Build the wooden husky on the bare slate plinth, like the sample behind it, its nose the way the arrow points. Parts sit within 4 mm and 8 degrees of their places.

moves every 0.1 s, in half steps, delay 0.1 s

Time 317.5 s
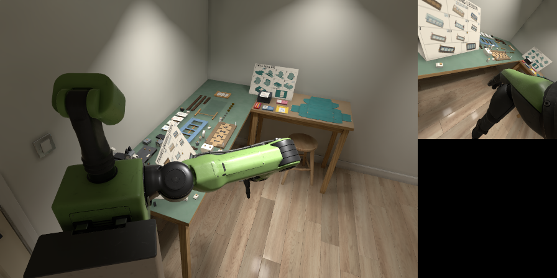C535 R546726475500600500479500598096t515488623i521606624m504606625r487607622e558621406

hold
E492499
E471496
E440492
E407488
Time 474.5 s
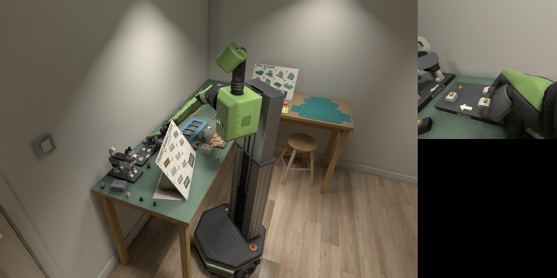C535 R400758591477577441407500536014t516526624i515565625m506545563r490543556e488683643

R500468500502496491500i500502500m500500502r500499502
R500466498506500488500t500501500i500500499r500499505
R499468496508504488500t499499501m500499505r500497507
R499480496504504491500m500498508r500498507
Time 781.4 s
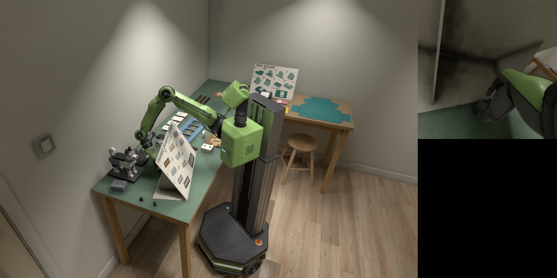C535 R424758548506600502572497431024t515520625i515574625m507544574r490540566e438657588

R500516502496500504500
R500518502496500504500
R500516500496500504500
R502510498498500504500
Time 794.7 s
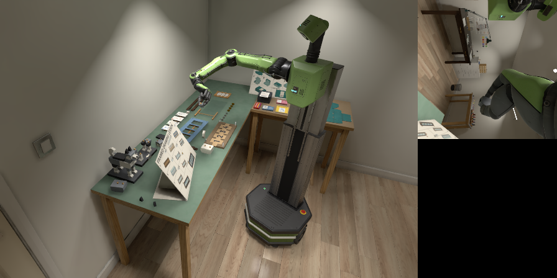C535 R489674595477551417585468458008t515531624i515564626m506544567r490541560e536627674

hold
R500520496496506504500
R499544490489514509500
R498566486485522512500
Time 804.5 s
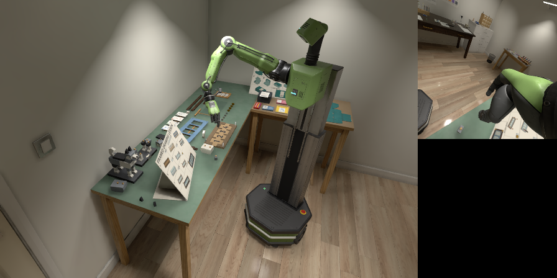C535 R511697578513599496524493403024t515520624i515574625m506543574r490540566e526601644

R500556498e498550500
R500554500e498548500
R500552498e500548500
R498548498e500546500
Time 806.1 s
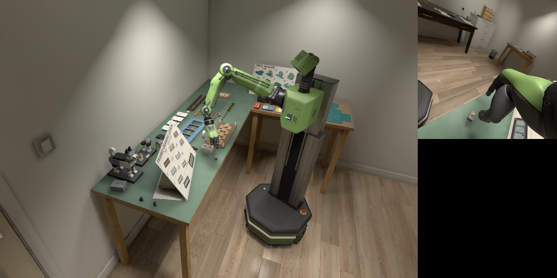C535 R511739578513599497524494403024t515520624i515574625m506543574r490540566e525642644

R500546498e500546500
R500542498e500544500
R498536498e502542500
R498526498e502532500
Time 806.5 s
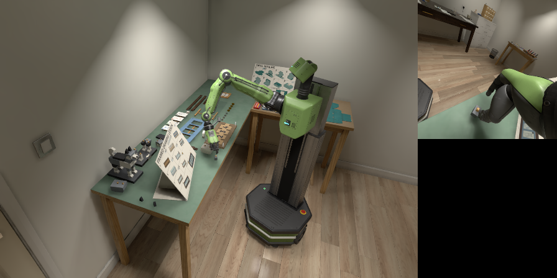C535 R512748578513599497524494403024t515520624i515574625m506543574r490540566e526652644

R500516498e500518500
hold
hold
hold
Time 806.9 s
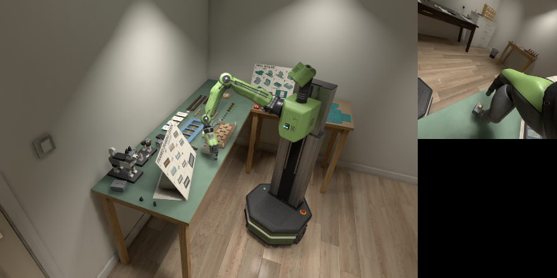C535 R511752577513599496524493403024t515520624i515574625m506543574r490540566e526656644

hold
R504512502507510493500
R506522505513518489500
R506526503510514497500
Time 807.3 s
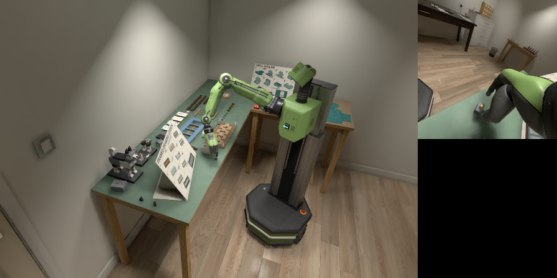C535 R512753578516599499520496402024t515520624i515574625m506543574r490540566e525656643

R504524500503506506500
R504526500499502512500
R504526500498502516500
R504522500499502512500
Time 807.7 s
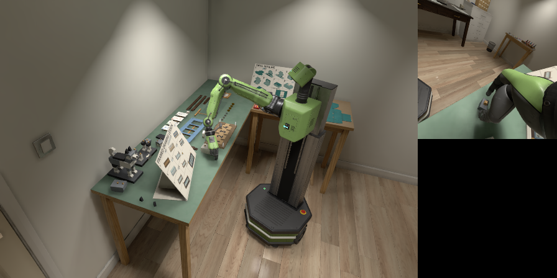C535 R513759578512599501515499401024t515520624i515574625m506543574r490540566e525657642

R502514500499500508500
hold
R500500500500500502500
R500500500
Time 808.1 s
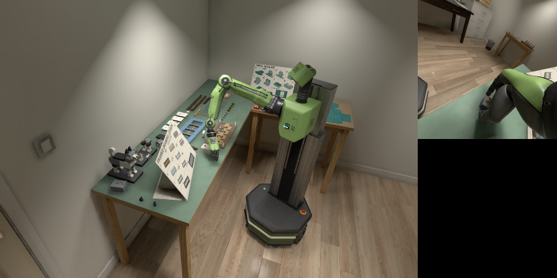C535 R512761578506600500515499401024t515520624i515574625m506543574r490540566e525659643

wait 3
Rt500505500i500496500
hold
Rt500505500i500496500
Rt500504500i500496500
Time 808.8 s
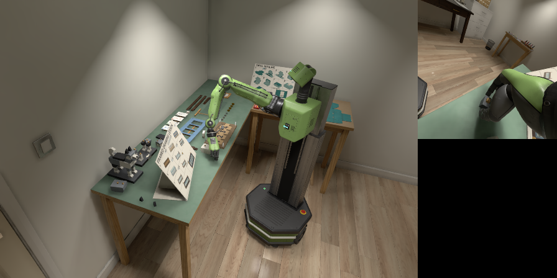C535 R513761578506600500515499401018t515524624i515571625m506543574r490540566e525659643

Rt500504500i500496500
Ri500496500
Rt500504500i500496500
Rt500504500i500496500
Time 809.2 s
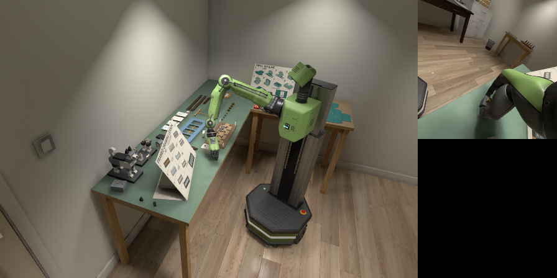C535 R513761578506600500515499401012t515528624i516567625m506543574r490540566e525659643

Rt500504500i500496500
Rt500501499i500498499
Rt500505498i500494498m500500498r500500498
Rt501508498i501492498m500500497r500500497
R500498500500498502500m500500497
R502494500498492504500m500500497r500500497
R502492500496490502500m500500497r500500497
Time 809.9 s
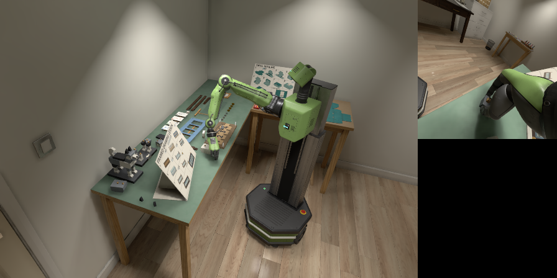C535 R512761578506600500515499401009t515530624i516564625m506544571r490540563e525659643

R500492500496492500500m500500497
R498488500498492496500m500500497r500501497
R498484500499492494500
R498474500497490492500m500500497r500501497
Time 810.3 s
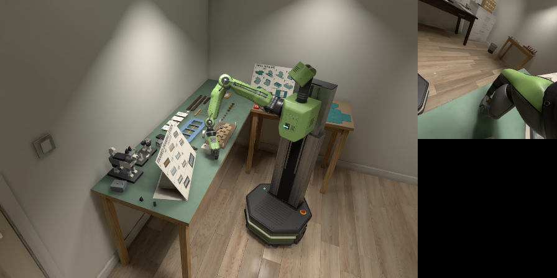C535 R513759578506600498522497402009t515530624i516564625m506544568r490540560e525658644

R498460500497486490500
R498462500499488492500m500500497r500501498
R500480500498494496500
R502494500500498498500
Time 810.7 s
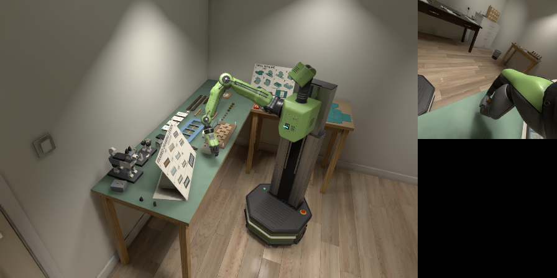C535 R512752578513599497530493405009t515530624i516564625m506544564r490542557e526656643

Rm500501499r500501499
hold
R498488498498500498500
R495464491498500496500
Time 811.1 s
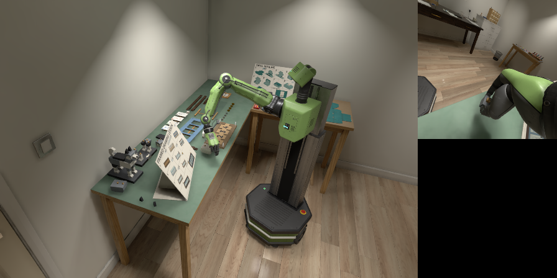C535 R512752578514599497530493405009t515530624i516564625m506544563r490543556e526656643

R492436485497500494500
R492414481497502492500
R492402481497504490500
R494398483497504492500
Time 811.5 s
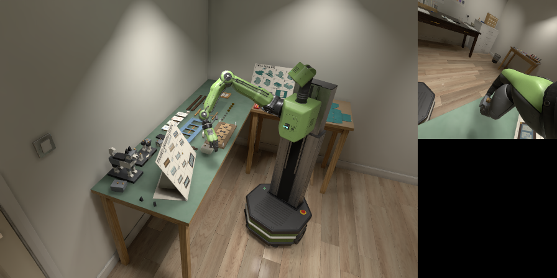C535 R511740575518598495530490405009t515530624i516564625m506545563r490543556e528651644

R498398486499504494500
R499398488499506494500
R501398490499508494500
R505398492498508496500
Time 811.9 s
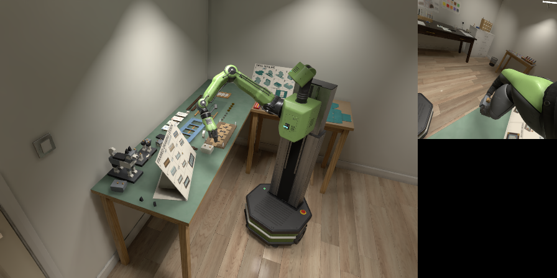C535 R510718572523597493526487404009t515530624i516564625m506545563r490543556e533643645

R509398495500508496500
R512398497500510496500
R518398502500510496500
R521400506500510496500
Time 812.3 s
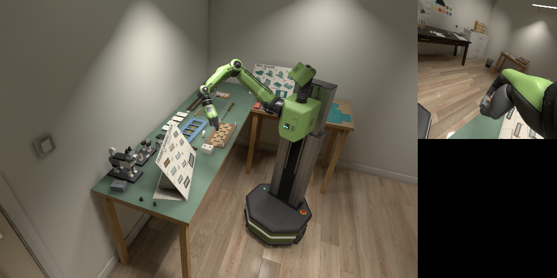C535 R512696570525596491519486403009t515530624i516564625m506545563r490543556e539634648

R519414510500508496500
R515438508500506498500
R510466505500504498500
R504486502
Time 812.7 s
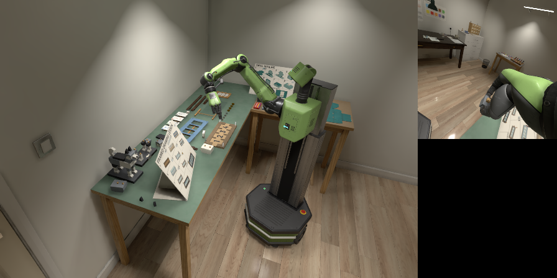C535 R516678572526596490512486402009t515530624i516564625m506545563r490543556e547628651

hold
hold
hold
hold
hold
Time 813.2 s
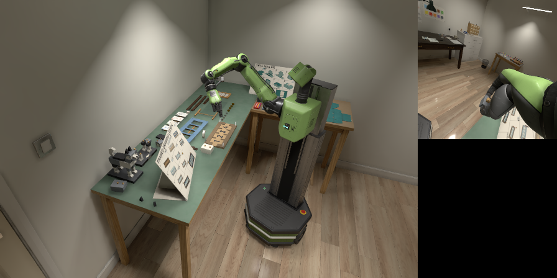C535 R516676572527596490512486402009t515530624i516564625m506545563r490543556e547628652

B504500498
B512500495
B521500493
B530500493
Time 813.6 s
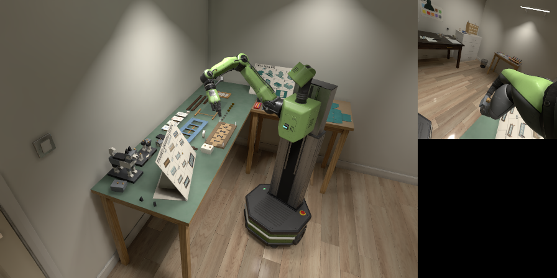C535 R514676574526596489509486401009t515530624i516564625m506545563r490543556e547628652

B538500493
B545500490
R498502498 B551500486
B558500482
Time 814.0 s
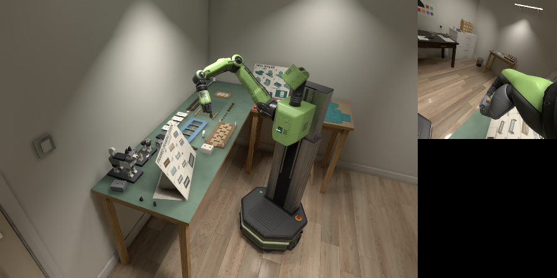C535 R500676568526596488505486401009t515530624i516564625m506545563r490543556e538628646

B562500479
B566500476
B569500473
B571500471
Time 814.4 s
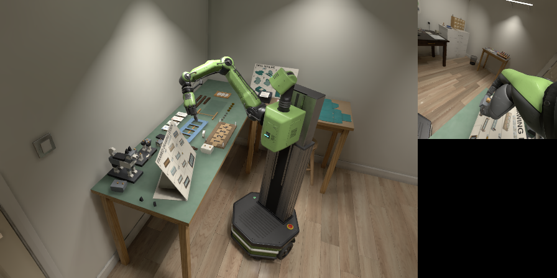C535 R478676559525596486498486401009t515530624i516564625m506545563r490543556e523628635

B572499469
B572499467
B571499468
B568499470
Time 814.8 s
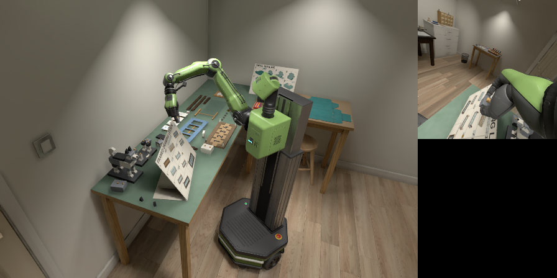C535 R453676553524596484489486402009t515530624i516564625m506545563r490543556e504628625

B564499471
B560499473
R502498502 B555500475
B548500478
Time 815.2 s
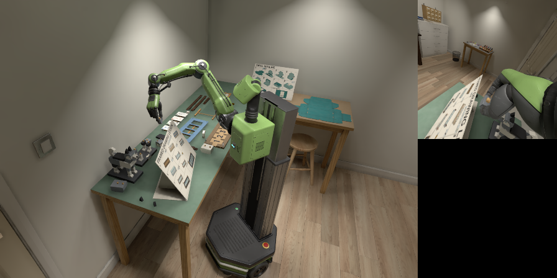C535 R430676550523596482481487403009t515530624i516564625m506545563r490543556e486628617

B541500480
B534500482
R504498501 B526500487
B517500492
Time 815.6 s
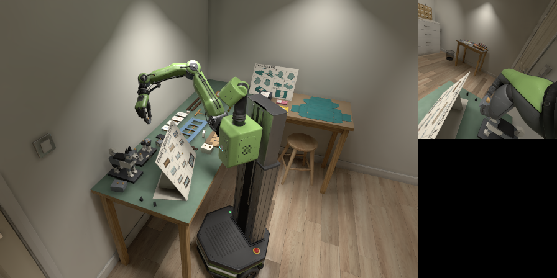C535 R415676549522596481476487404009t515530624i516564625m506545563r490543556e474628612

B508500496
hold
hold
hold
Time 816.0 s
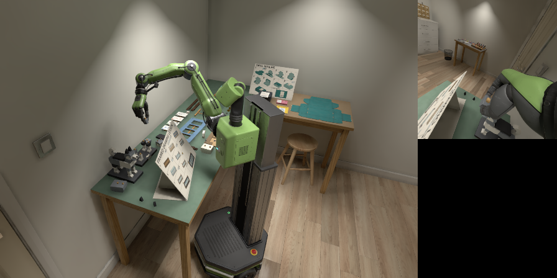C535 R413676550521596481475486404009t515530624i516564625m506545563r490543556e471628612

hold
hold
R500494500e500494500
R502482499e500482500
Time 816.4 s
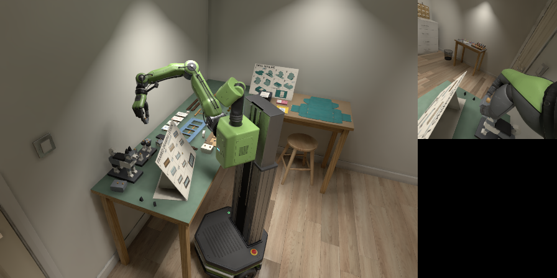C535 R413676549521596481475486404009t515530624i516564625m506545563r490543556e471627612

R500474500e500474500
R499476498e500476500
hold
hold
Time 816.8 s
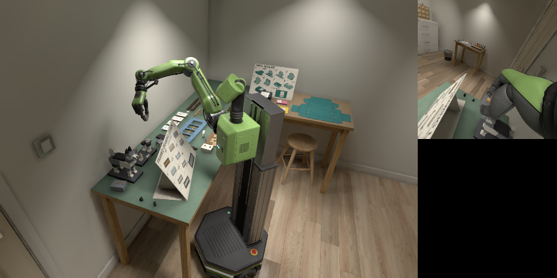C535 R413672549521596481475486404009t515530624i516564625m506545563r490543556e471623612

hold
hold
R487520506
R475546513499498498500
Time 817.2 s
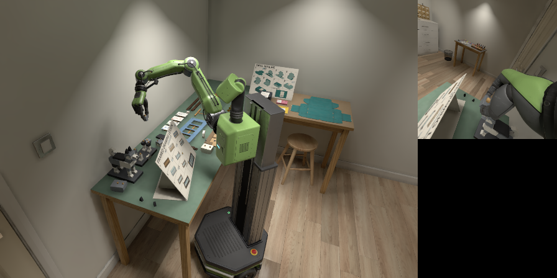C535 R413672549521596481475486404009t515530624i516564625m506545563r490543556e471623612

R462572521498498499500
R457588526498498499500
R461596531499498498500
R467596532
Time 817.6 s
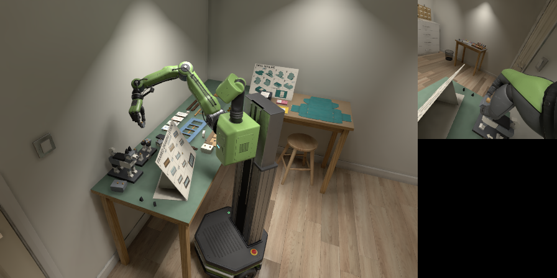C535 R405688554523595480476485404009t515530624i516564625m506545563r490543556e464630612

R472596533
R475596536502500501500
R477598535505502503500
R477598531507504504500
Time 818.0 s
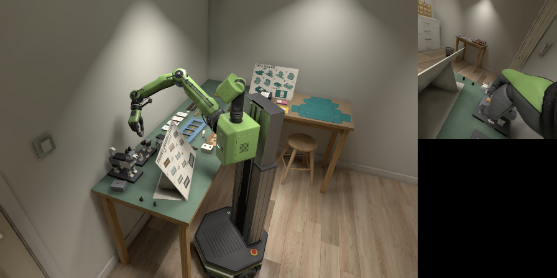C535 R399709562524595480476486404009t515530624i516564625m506545563r490543556e456640614

R473598524511508509500
R471594516514512515500
R476574511512510513500
R485550506509506510500
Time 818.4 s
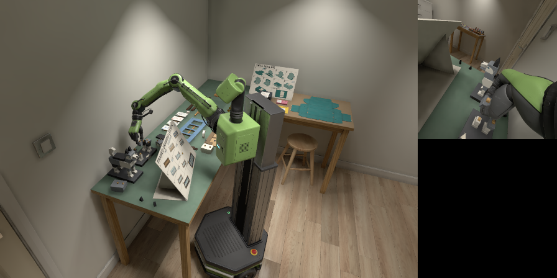C535 R393731567514598488470492405009t515530624i516564625m506545563r490543556e450649613

R492524502506504507500
hold
hold
hold
hold
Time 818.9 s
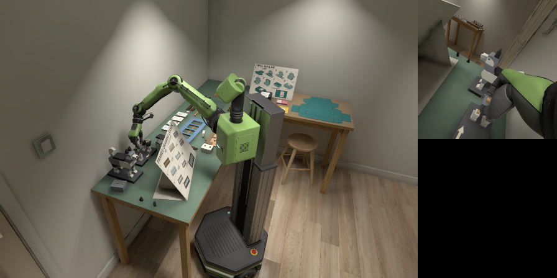C535 R392734568511599490469494405009t515530624i516564625m506545563r490543556e449650613

R498502501501496504500
R496506499504494505500
R498516499505498505500
R499526498503504503500
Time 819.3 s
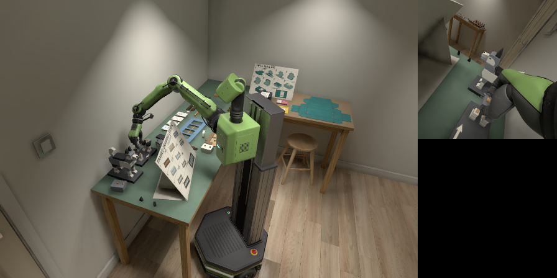C535 R392735568509599492471495404009t515530624i516564625m506545563r490543556e449649612

R501534498503508503500
R502534499503508503500
R500522500
R500508500501502502500t500507498i501492498
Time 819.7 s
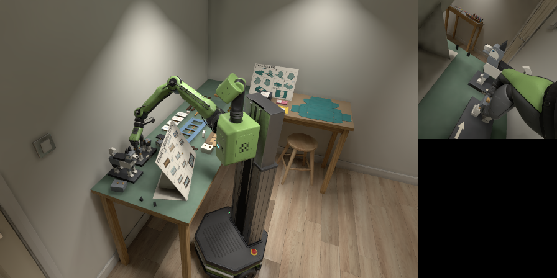C535 R392742568507600494467496406009t515530624i516564625m506545563r490543556e448651612

hold
hold
hold
hold
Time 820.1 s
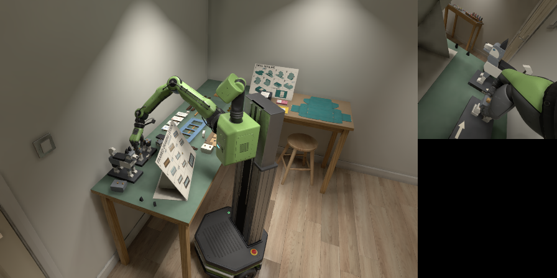C535 R392742568506600494466496406009t515530624i516564625m506545563r490543556e449652613

R499502498
R499504498500502500500
R501506498
R499504498500502500500
R500504500
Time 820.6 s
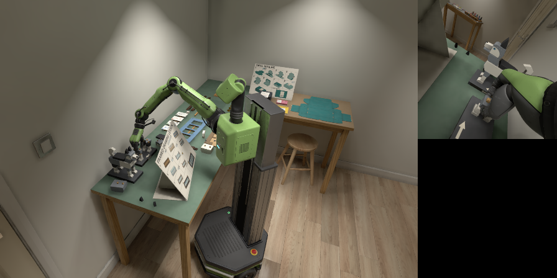C535 R392743568506600494466496406009t515530624i516564625m506545563r490543556e448652613

R500504500502502501500
R502506499
R501506498501502502500
hold
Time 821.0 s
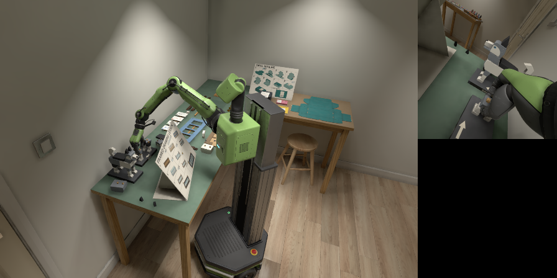C535 R392744567505600495464497407009t515530624i516564625m506545563r490543556e448652613

R500502500500500500500
hold
hold
hold
